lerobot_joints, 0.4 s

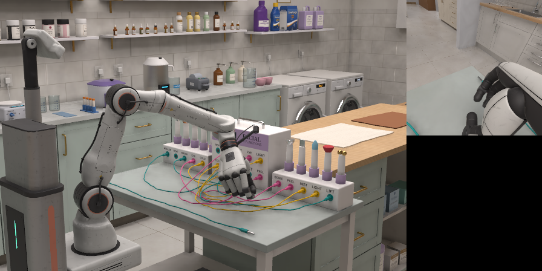R joints 20 13 101 -72 92 123, 501 -351 75, 24 -36 -90, -83 -56 -1, 13, tips 24 42 155, 25 92 157, 9 61 105, -14 57 93, -31 55 85. Torso joints 309. Base. Camera -1011 -1597 746, 69 69 -22, 70 -71 0
{"j1.pos": 19.6, "j2.pos": 12.8, "j3.pos": 101.4, "j4.pos": -72.0, "j5.pos": 92.0, "j6.pos": 123.0, "grip.pos": 10, "thumb_x.pos": 24.4, "thumb_y.pos": 42.1, "thumb_z.pos": 154.9, "index_x.pos": 24.6, "index_y.pos": 91.6, "index_z.pos": 156.6, "middle_x.pos": 9.1, "middle_y.pos": 61.2, "middle_z.pos": 105.3, "ring_x.pos": -14.1, "ring_y.pos": 57.0, "ring_z.pos": 93.4, "little_x.pos": -30.6, "little_y.pos": 55.4, "little_z.pos": 84.8, "t1.pos": 308.8, "forward.pos": 0.0, "left.pos": 0.0, "turn_left.pos": 0.0}

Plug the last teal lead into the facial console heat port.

{"j1.pos": 24.6, "j2.pos": 15.0, "j3.pos": 98.8, "j4.pos": -72.9, "j5.pos": 103.4, "j6.pos": 126.5, "grip.pos": 10, "thumb_x.pos": 24.4, "thumb_y.pos": 42.1, "thumb_z.pos": 155.0, "index_x.pos": 24.2, "index_y.pos": 91.6, "index_z.pos": 156.7, "middle_x.pos": 9.1, "middle_y.pos": 61.5, "middle_z.pos": 104.9, "ring_x.pos": -14.1, "ring_y.pos": 57.0, "ring_z.pos": 93.6, "little_x.pos": -30.3, "little_y.pos": 55.4, "little_z.pos": 84.8, "t1.pos": 308.7, "forward.pos": 0.1, "left.pos": 0.1, "turn_left.pos": 0.0}
